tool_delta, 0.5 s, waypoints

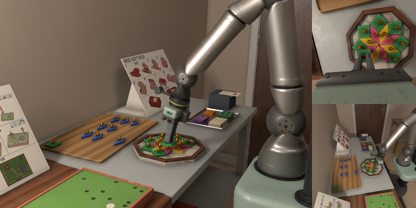R 51 452 1129, -22 97 6, 48 5 87, 12. Camera 526, 0 28 96, 100 -1 0

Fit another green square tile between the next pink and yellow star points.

R473502503501499500488
